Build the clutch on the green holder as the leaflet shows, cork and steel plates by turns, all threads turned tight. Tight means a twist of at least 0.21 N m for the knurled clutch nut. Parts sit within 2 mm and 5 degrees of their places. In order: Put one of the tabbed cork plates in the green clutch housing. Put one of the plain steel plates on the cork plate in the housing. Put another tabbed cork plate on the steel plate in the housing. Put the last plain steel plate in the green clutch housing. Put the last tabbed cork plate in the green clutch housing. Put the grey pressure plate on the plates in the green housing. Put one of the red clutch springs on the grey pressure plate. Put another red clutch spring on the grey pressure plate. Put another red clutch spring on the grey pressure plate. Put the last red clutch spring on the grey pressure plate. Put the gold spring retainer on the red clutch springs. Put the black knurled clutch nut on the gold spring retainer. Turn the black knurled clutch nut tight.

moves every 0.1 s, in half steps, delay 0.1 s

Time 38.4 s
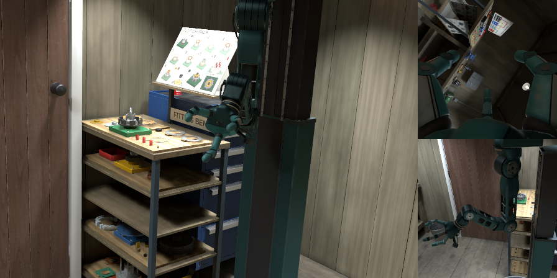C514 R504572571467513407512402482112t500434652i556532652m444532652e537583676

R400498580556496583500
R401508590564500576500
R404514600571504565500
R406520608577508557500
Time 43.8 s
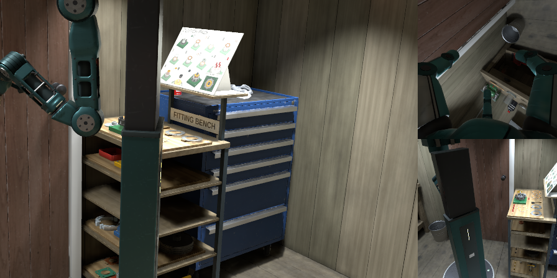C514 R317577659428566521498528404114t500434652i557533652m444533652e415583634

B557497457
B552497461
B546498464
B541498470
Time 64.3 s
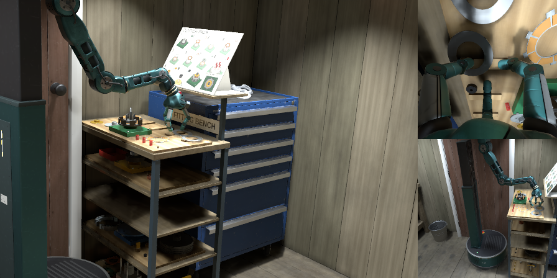C514 R469624815501600500402501481042t500466650i523513648m477514648e397573775

R411434492t500516496i485491495m514492495
R425444493500498503500t500496504i508505507m492505507
R459470496t500494506i509505509m491505509
Rt500495505i507504507m493504507
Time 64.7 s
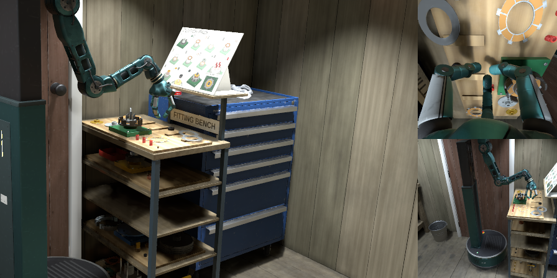C514 R453612814501600501402501480025t500474650i516509649m484510649e388577772

Rt500502501i499499502m501499502
R501500502500500500500t500505500i496498500m504498500
Rt500505500i495497500m505497500
Rt500505500i495497500m505497500
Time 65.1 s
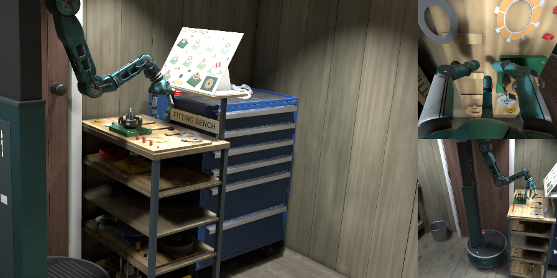C514 R453612814500600500402500480027t500475652i517510653m482510653e387577771

R499500498t500505500i495497500m505497500
Rt500505500i495497500m505497500
Rt500505500i495497500m505497500
Rt500505500i495497500m505497500
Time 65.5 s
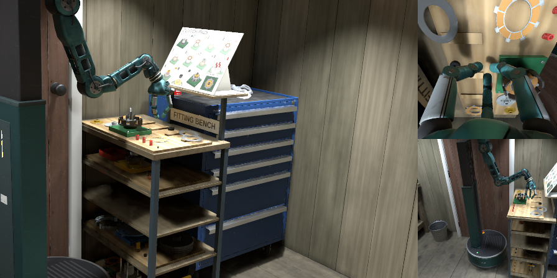C514 R453612814500600500402500480014t500482652i511507653m488507653e387578771

Rt500505500i495497500m505497500
Rt500505500i495497499m505497499
Rt500505500m505497499
Ri497499499
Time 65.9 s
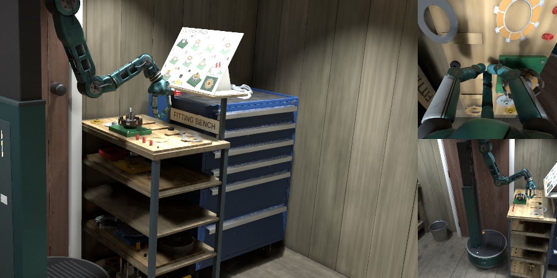C514 R453612814500600500402500480002t500488653i507504653m493504653e387578771

Rt500492504i507504503m493504503
Rt500473508i523513507m475514507
Rt500443504i548528504m450529504
Rt500441497i558533496m449530499
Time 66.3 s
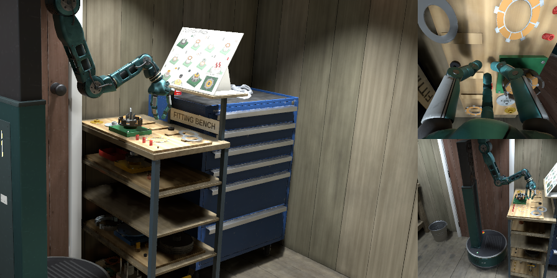C514 R453612814500600500402500480035t500471659i520512659m478512659e387578771

Rt500463495m464521495
Rt500481494i524514493m476514493
Rt500491497
hold
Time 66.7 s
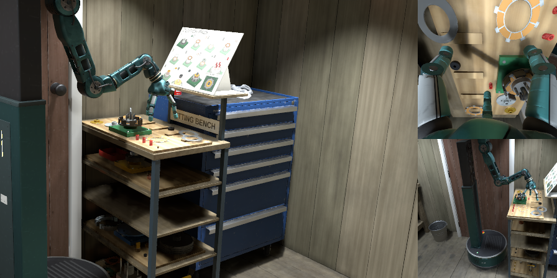C514 R453612814500600500402500480144t500420654i571541653m431540655e387578771

Rt500497499
Rt500498499
R507504499t500511499i496498499m505497499
R520512501502498499500t500513500i491495500m510494500
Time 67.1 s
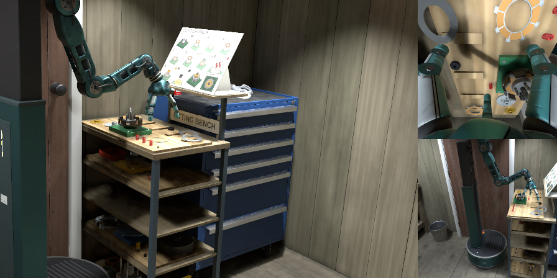C514 R453612814500600500402500480148t500416653i572542653m427542653e387578771

R531520502t500511500i490494500
R535522501502498499500t500507500i490494500m509495500
R540524503503498497500t500505500i490494500m509495500
R544526502502496496500t500504500i490494500m509495500
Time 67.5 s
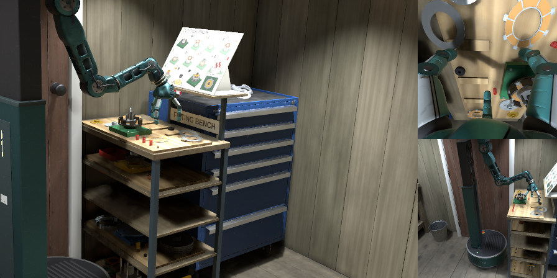C514 R459616814501600501402501478122t500431653i560535653m440535653e389577772

R545528500502496496500t500505500i490494500m509495500
R545526500t500506500i490494500m509495500
R541526501503498497500t500507500i490494500m509495500
R538522501503498497500t500508500i490494500m509495500
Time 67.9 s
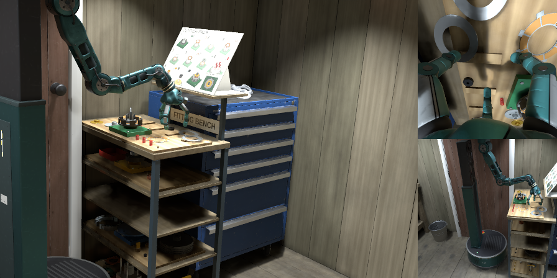C514 R468621814503600502403503476099t500438653i547527653m451528653e394575773

R533520501503498497500t500508499i490494495m509495499
R527516500502498496500t500508500i490494491m510494495
R521514500t500508500i490494487m510494490
R518512500502498499500t500511497i490494488m510494486
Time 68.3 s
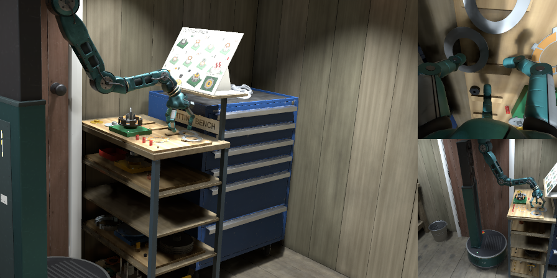C514 R475626814504600504403505475072t500448653i534519646m463521650e398573774

R514508501502498499500t500512493i490494493m510494489
R508506501t500512489i497498497m510494493
R506502500t500512487i497498499m503498497
R503502500t500511491i498499500m503499499
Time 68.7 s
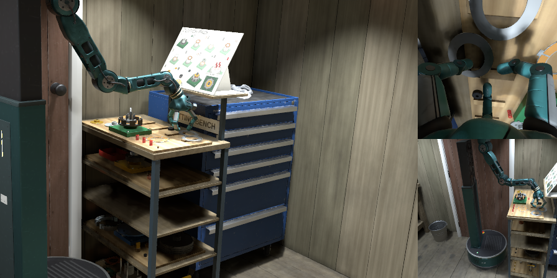C514 R478627815505600504404506474045t500464643i524514637m475514637e400572774

Rt500508495m502499500
R501500502t500502501i498499499m502499499
Rt500498502i493496496m507496496
Rt500497499i499500500m501499500
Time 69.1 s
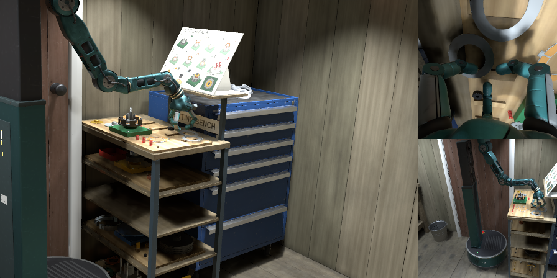C514 R478627815505600504404506474036t500472638i522513636m478513636e401571774

Rt500503498
R500500500503500503500
R499502498504500507500
R500504497505500512500
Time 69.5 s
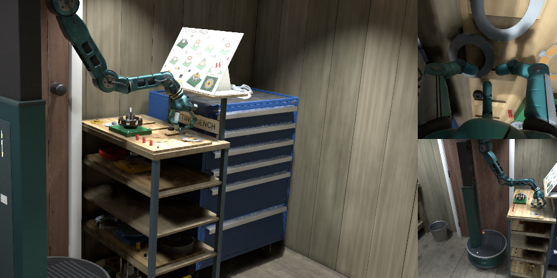C514 R478627815504600505404505474034t500473636i521512636m479512636e401571774

R502504499507500515500
R502504499507500515500
R502504499507498515500
R499508498505498512500
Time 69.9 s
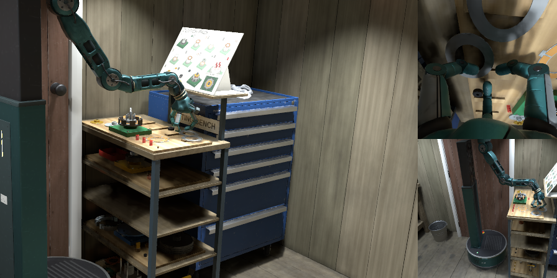C514 R478628815494599510404497474033t500474636i522512637m479512636e405569774

R499516498502500506500
R500520500
R500514500
R500506500
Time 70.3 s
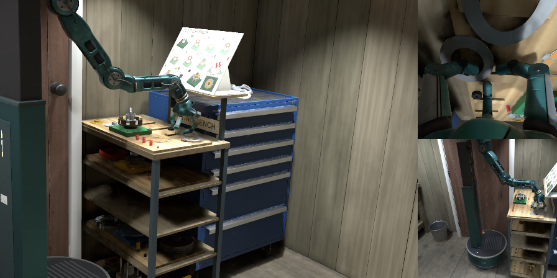C514 R478631815490599512404493473034t500474636i522512637m479512636e407568774

hold
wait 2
Rt500505500i496497500m504498500
hold
Rt500504500i495497500m504498500
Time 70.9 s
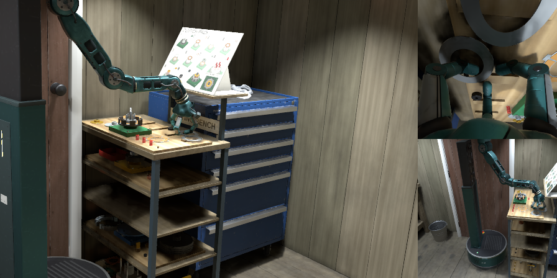C514 R478632815490599512404493473032t500475636i521512637m479512636e407568774

Rt500503500i495497500m504498500
Rt500503500i495497500m504498500
Rt500504500i495497500m504498500
Rt500504500i495497500m504498500
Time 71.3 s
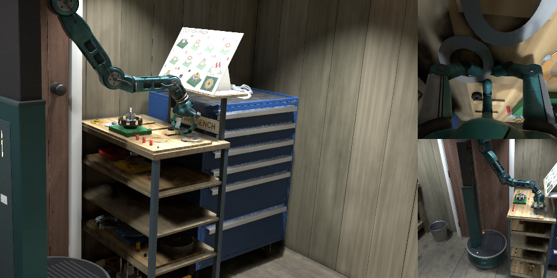C514 R478632815490599512404493473020t500481636i515508637m484509636e407568774

Rt500500499i499499499m501499499
Rt500502498i497498497m504498497
Rt500503497i496498496m505497496
Rm504498497
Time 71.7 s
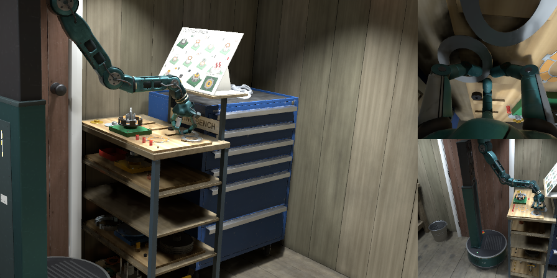C514 R478632814490599512404493473017t500481637i512507637m486508636e407568774

hold
hold
R500496500497500497500i497498498m503498498
R498494501495500494500
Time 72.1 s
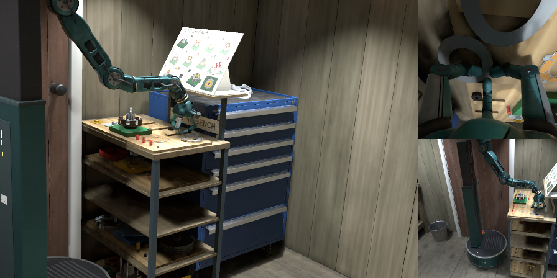C514 R478632815490599512404493473016t500481637i512507636m486508636e407568774

R500492503491500492500
R500492503491500492500
R498490501491500492500
R496492498492500494500i499499499m502498499
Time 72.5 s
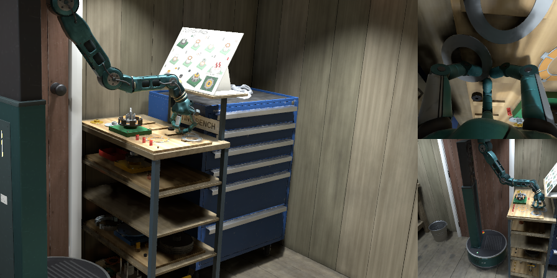C514 R478630815495600507404497474015t500481637i511507635m486508636e406569775

R494490500492500494500
R492488499492500494500i500499500m501498499
R486484499t500505496i500499500m501498499
R476486500499502498500i500499500m501497499
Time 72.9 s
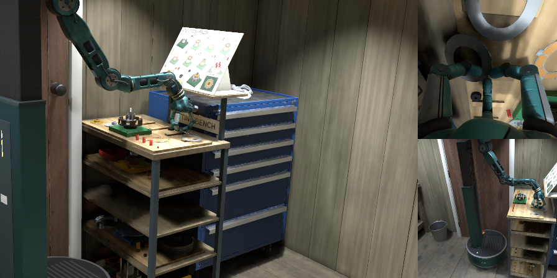C514 R477629814499600501403499474015t500480637i511506635m487508635e403570776

R458490497500506500500i500498500m501497499
R441496496500508500500i500498500m501497499
R441502496500508500500i500498500m501497499
R452510497500506500500i500498500m501497499
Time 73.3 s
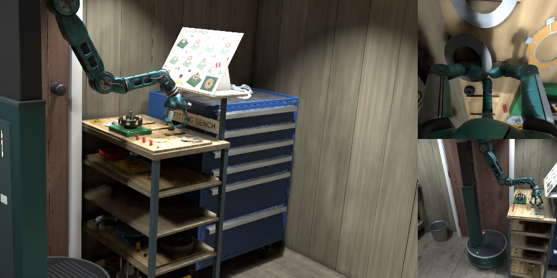C514 R469626814500600500403500477015t500480637i511506635m487508635e396574774

R475520498500504500500i501498500m501497499
R490524501i501498500m501497499
R500520500i501498500m501497499
R500510500i500498500m501497499
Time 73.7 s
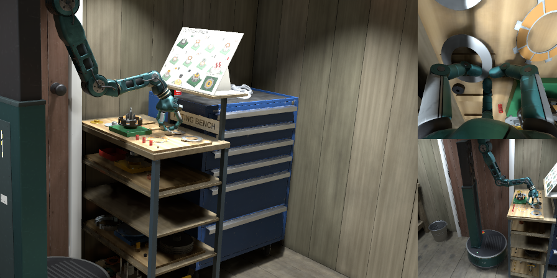C514 R462630814501600500402501480016t500481636i512507636m486508636e391576772

R500504500i500498499m501497499
Ri500498499m501497499
Ri500498498m501497498
Ri500498498m501497498
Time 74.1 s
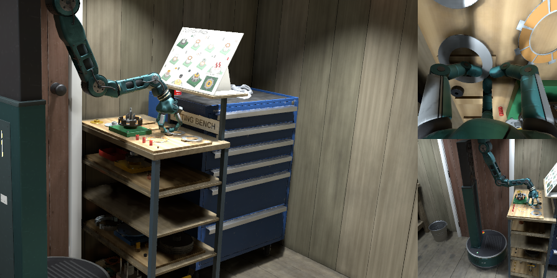C514 R462631814500600500402500480016t500481636i512507637m486508636e391576772

Rt500503498i500498499m501497499
Rt500501499i500499500m500499500
R500498500t500499500i500500501m499500500
Rt500498500i501501500m499501500
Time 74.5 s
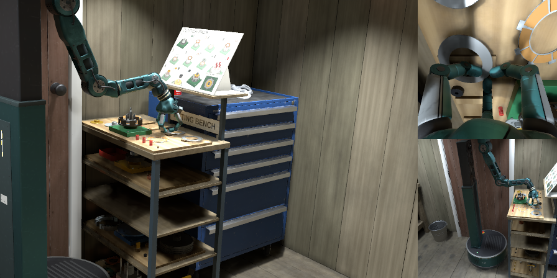C514 R462631814500600500402500480016t500481636i512507636m486508636e391576772

Rt500498500i502501500m498501500
Rt500497500i503502500m497502500
Rt500495500i507504500m494503500
Rt500490501i515508499m490506500
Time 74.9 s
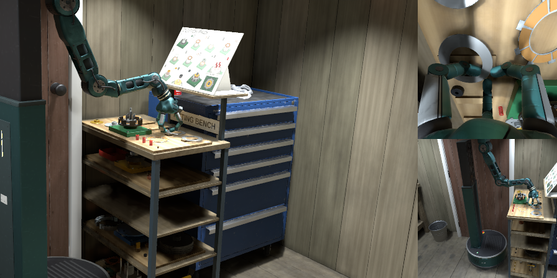C514 R462631814500600500402500480020t500478636i514508637m484509636e391576772

Rt500489504i514508501m489507502
Rt500493502
Ri504502501
Rt500500499
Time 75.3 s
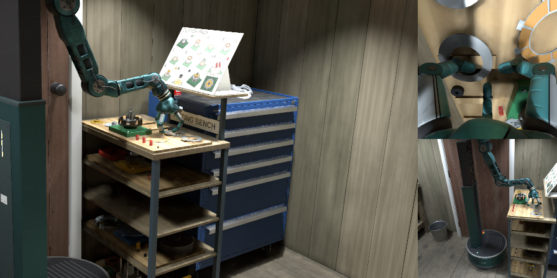C514 R462631814500600500402500480047t500467639i528516637m473515637e391576772

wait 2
R500498500
R500484500
R500470500
R500468500
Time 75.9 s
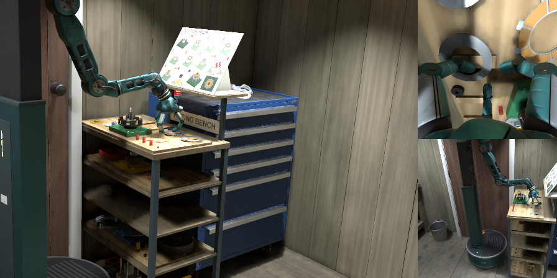C514 R462630814500600500402500480049t500467638i529517637m472516638e391576772

R500474500
R500484500
hold
R500498500
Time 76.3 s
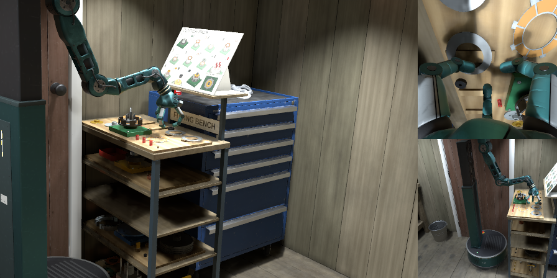C514 R462624814500600500402501480049t500467638i529517637m472516638e391576772

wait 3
Rt500498502i502501502m498501502
Rt500487510i511506510m488507510
Rt500471515i527516516m473516515
Rt500457512i537522512m462522512
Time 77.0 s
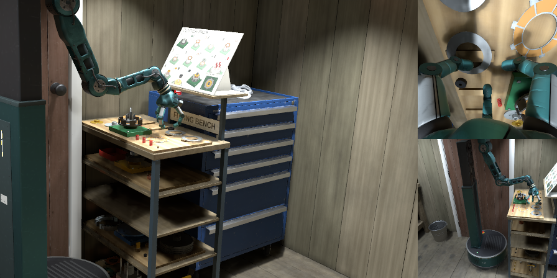C514 R462624814500600500402500480066t500459645i536521644m464521645e391576772

Rt500468505i532518504m468518504
Rt500480499
Rt500491498
hold
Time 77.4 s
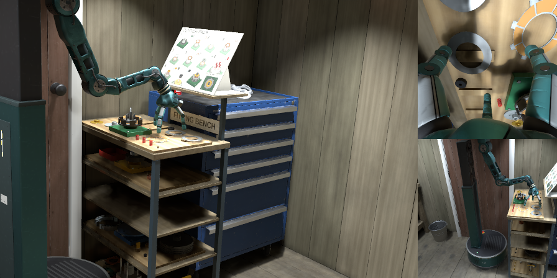C514 R462624814500600500402500480147t500419653i572541653m428541653e391576772

Rt500497500
Rt500499500
R503500500t500506500i498499500m502499500
R518500503t500513500i493496500m507496500
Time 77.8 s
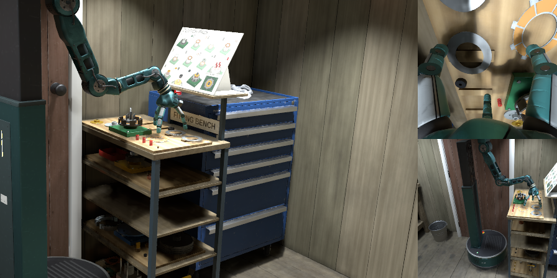C514 R462624814500600500402500480148t500416653i573542652m428542653e391576772

R532500507i490494500m510494500
R538502507t500509500i490494500m510494500
R535502507t500506500i490494500m509495500
R527500506t500505500i491495500m509495500
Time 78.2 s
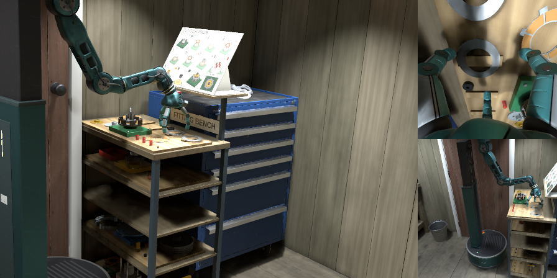C514 R467624815500600500402500480127t500429653i562536653m438536653e396574774

R520500504t500504500i496498500m504498500
R513500502t500506500i497498500m503498500
Rt500498500i496498500m503498500
Rt500501500i491495500m509495500
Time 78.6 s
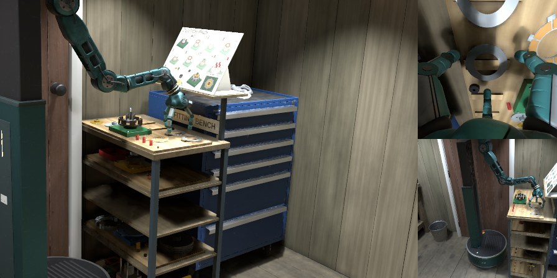C514 R472625816500600500402500480110t500436653i555531653m445532653e399572776

Ri499500500m501499500
R500500500t500503500i499499500m502499500
Rt500503500i504502500m497502500
R500502500i498499500m502499500
R503514500t500506500i496498500m504498500
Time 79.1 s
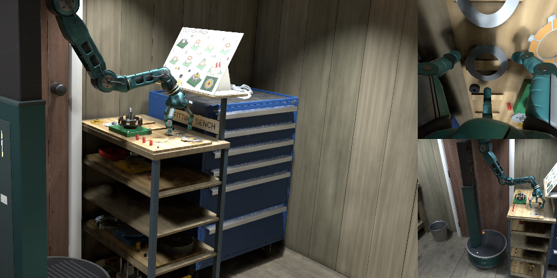C514 R472625816500600500402500480104t500438653i551530653m449530653e399572776

R503526500498500501500t500506500i496498500m504498500
R503526500i496498500m504498500
R501518502t500503500i496498500m504498500
Ri496498500m504498500
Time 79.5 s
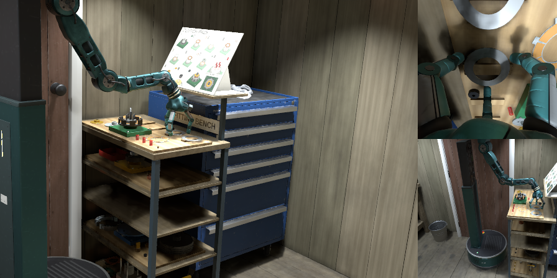C514 R473629816500600500402500480093t500444653i547527653m453527653e400571776

R500502500t500502500i496498500m504498500
Rt500503500i501500500m500500499
Rt500504500
Rt500504500m499500500
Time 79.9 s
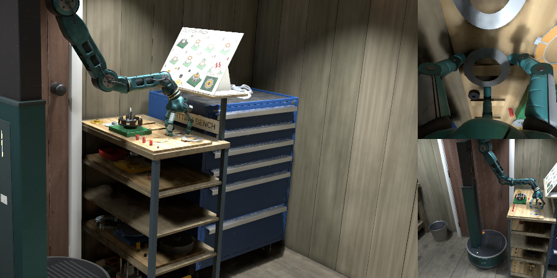C514 R473629816500600500402500480089t500446653i545526653m455526652e400571776

Rt500503499i495497499m505497500
Rt500510498i484491497m516491498
Rt500517497i474485494m525485495
Rt500520496i473484493m527485493
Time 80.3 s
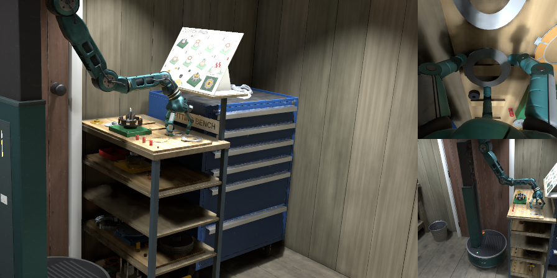C514 R473630816500600500402500480084t500449652i544525652m456525652e400571776

hold
R499498498
R487480498t500519497
R472458498
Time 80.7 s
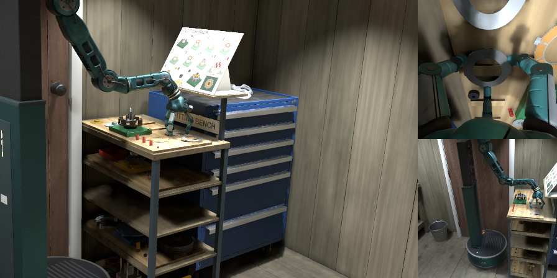C514 R472629815500600500402500480083t500450652i543525652m457525652e400571776

R446442496
R423436493
R410434491
R407432491
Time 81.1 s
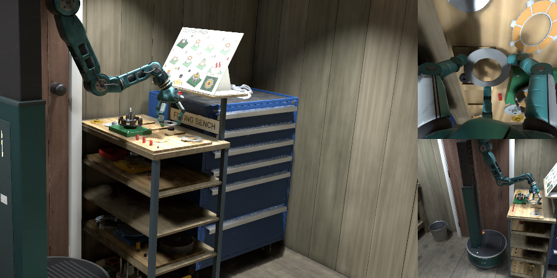C514 R460617814500600500402501480083t500450652i543525652m457525652e393575773

R406430492
R407432493
R403444492
R400462492500498503500
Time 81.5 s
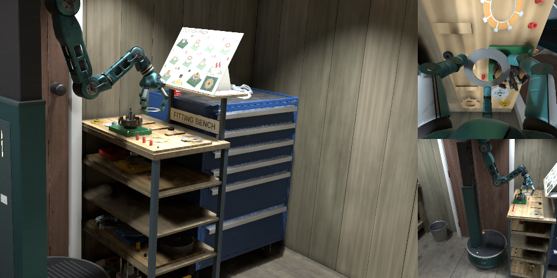C514 R441603813501600500402501480083t500450652i543525652m457525652e383579770

R408490492
R425516493
R452534497
R477538498
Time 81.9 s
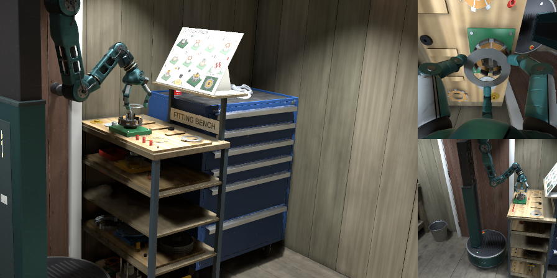C514 R424602811500600500402500479083t500450652i543525652m457525652e374581765

R494528500
R500514500
hold
Rm527486494
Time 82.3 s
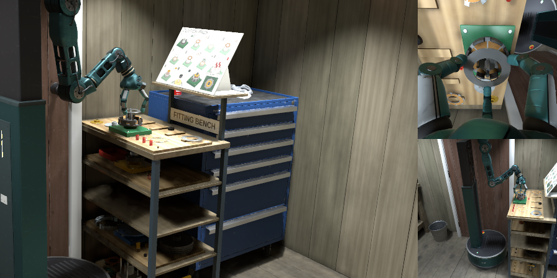C514 R422607811500600500402500479083t500450652i543525652m457525652e370582762

Rm527486494
R500500500m527486494
R500502500m526486494
R500512500m527486494
R499522498m527486494
R499526498m527487493
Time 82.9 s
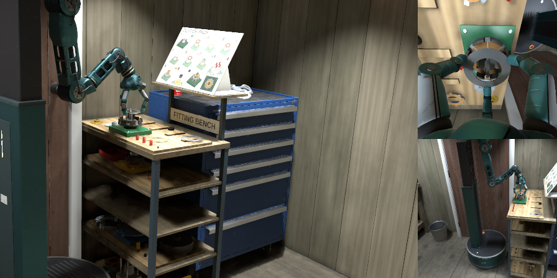C514 R422608811500600500402500480083t500450652i543525652m457525652e370582761

R500522500m527487493
R500514500m527487493
Ri474485494m527487493
Rm527487493
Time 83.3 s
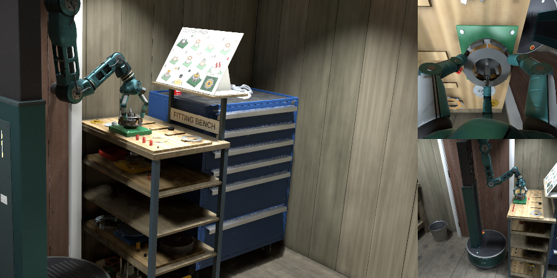C514 R422613811500600500402500479083t500450652i543525652m457525652e369582759

Rm527487493
Rm527487493
Rm527487493
Rt500514498i480488496m521490496
Rt500505499i493496499m507497499
Rt500499500i501500500m499500500
Rt500499500
Rt500498500i501501500m499501500
Rt500498500i501501500m499501500
Rt500495500i505503500m495503500
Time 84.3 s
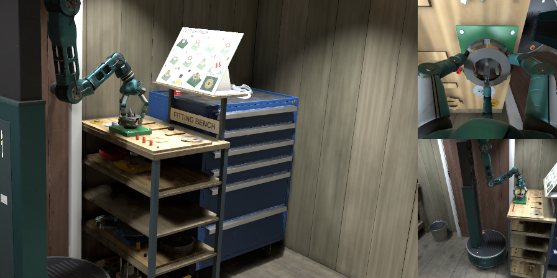C514 R422613811500600500402500479088t500447652i545526652m455526652e369582759

Rt500495500
hold
Ri502501500
hold
